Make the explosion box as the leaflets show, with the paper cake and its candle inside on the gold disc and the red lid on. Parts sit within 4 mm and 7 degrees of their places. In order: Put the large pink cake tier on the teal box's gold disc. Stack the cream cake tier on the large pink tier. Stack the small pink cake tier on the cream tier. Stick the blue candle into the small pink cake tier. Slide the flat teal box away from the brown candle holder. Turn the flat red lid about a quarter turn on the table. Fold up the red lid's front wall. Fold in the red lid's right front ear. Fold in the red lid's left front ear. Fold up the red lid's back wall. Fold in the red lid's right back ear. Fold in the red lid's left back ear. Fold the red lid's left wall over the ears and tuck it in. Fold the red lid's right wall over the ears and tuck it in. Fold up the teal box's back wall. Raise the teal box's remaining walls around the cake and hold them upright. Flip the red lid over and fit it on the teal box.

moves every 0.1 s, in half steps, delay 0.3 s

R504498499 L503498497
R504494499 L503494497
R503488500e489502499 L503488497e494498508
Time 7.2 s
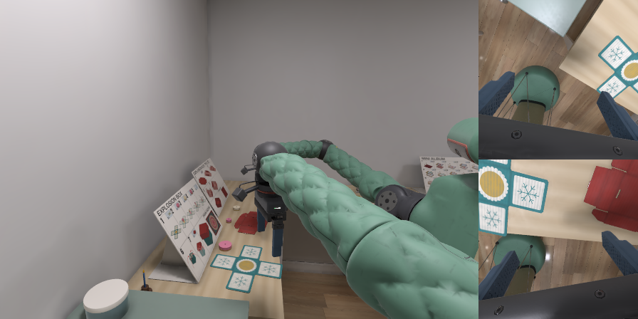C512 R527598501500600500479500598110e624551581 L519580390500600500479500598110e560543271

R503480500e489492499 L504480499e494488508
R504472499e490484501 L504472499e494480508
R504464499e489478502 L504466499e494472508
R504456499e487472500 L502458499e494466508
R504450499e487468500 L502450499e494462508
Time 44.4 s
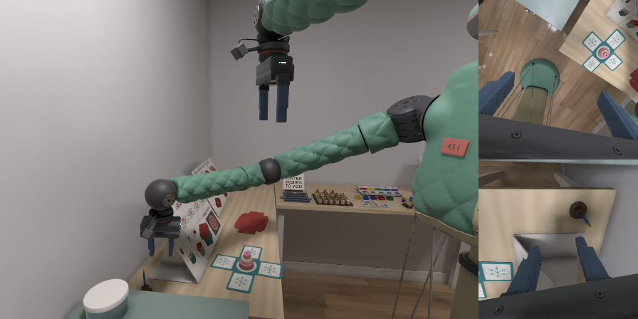C512 R436609419489598517402492482046e535559496 L519503390500600500479500598110e561464272

R487544522
hold
R503502503
R504496499
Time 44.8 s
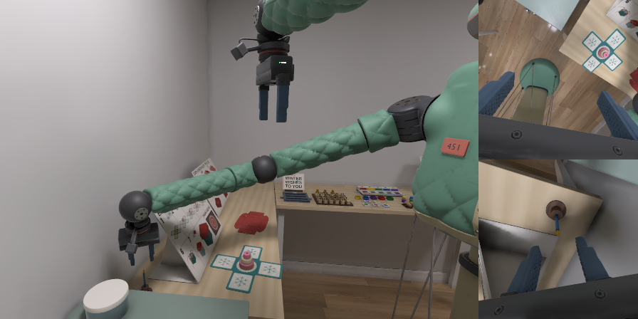C512 R421618422491597524408501461046e529554485 L519503389500600500479500598110e560464272

hold
hold
R502528499502500499474
R502554499
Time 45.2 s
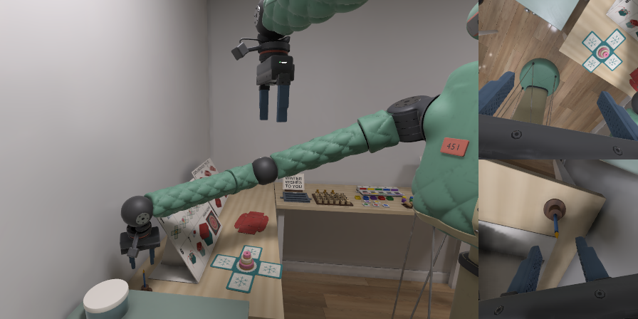C512 R421622423490597524408500461046e530556485 L519502390500600500479500598110e561464272

R503554497
R502526499
R504508499
hold
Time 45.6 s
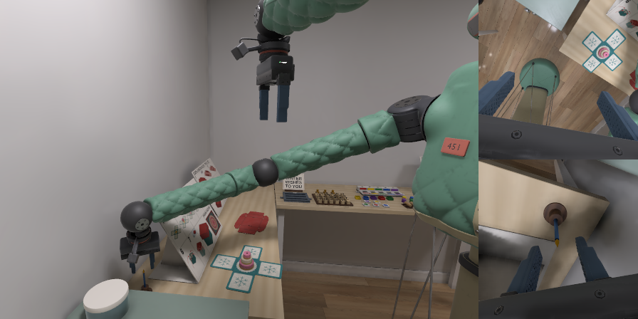C512 R421627423491597524408501461042e530558483 L519503390500600500479500598110e560464272

hold
hold
hold
hold
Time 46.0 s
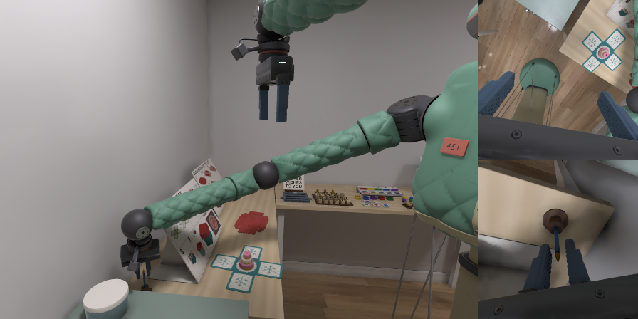C512 R421632423491597524408501461020e530559482 L519503390500600500479500598110e560464272

R502496499500500500496
hold
R504496499501500502496
R504496499
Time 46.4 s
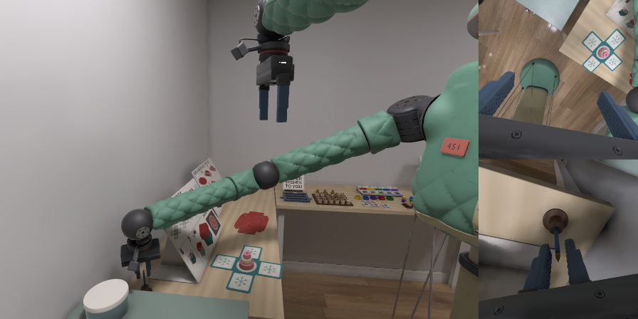C512 R421632423491597524408501461020e530559482 L519503390500600500479500598110e560464272

R504496499500500500497
hold
R502496499500500500497
hold
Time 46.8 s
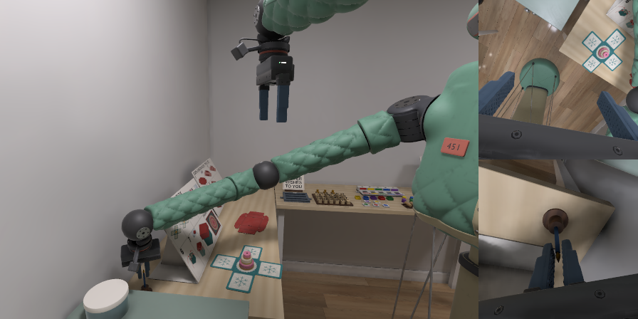C512 R421632423490596525408501461007e530559482 L519503390500600500479500598110e560464272

hold
R504496499
R504490499
R504482499500500500505
R502466499
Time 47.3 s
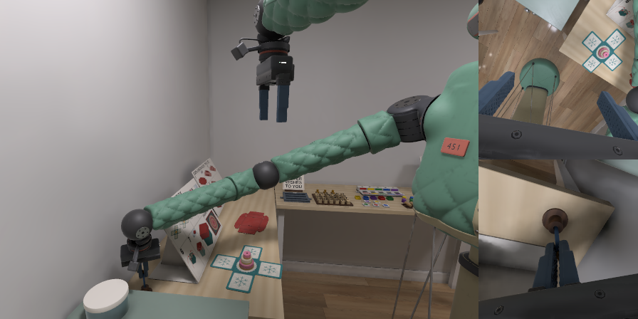C512 R421632423490596524408501461005e530559482 L519503390500600500479500598110e560464272

R503454497
R505432488
R509412471
R530410467e486470493
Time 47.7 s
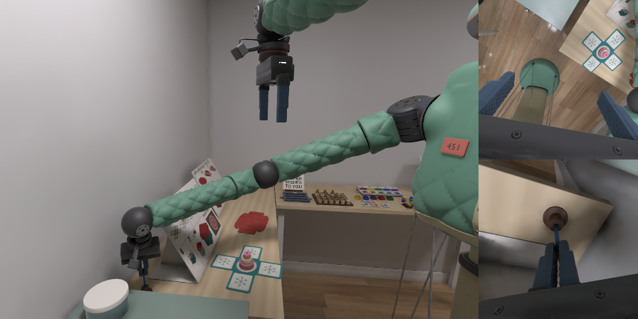C512 R421629423490596524408501461005e530558483 L519503390500600500479500598110e560464272

R566430478
R592458500
R605478521
R606496535499500498500
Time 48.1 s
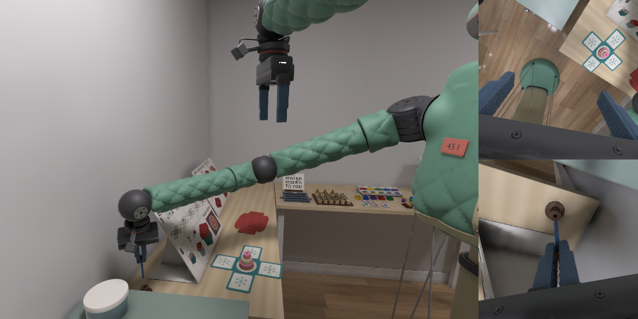C512 R423613419490596524408500461005e528553485 L519503390500600500479500598110e561464272

R610504543
R607506545
R608508550500500497500
R607508551
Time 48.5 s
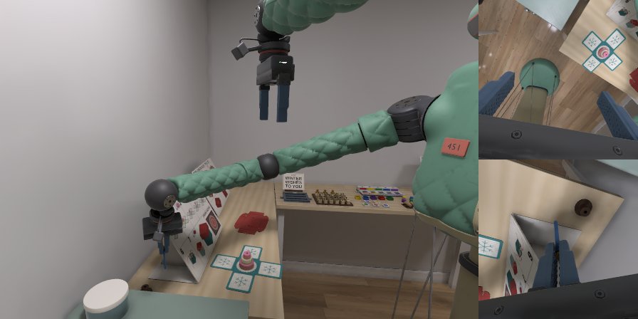C512 R442608422489596524408500460005e535555502 L519503390500600500479500598110e560464272

R608510555500502497500
R605508558500508497500
R607508561500512497500e555498571
R605506561499520498500e554492567
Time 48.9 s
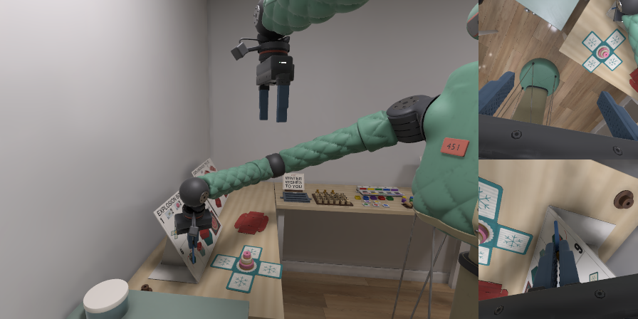C512 R464609432490597524408500460005e546558520 L519503390500600500479500598110e561464271

R604504563500528500500
R601502563502538499500
R599502560502548499500
R583506550502552499500
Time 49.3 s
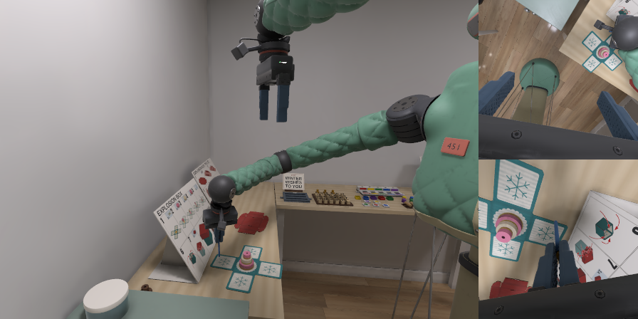C512 R485611444492597524405500468005e559557536 L519502390500600500479500598110e561464272

R561514537503546500500
R535514520503530500500
R516506507500514500500
hold
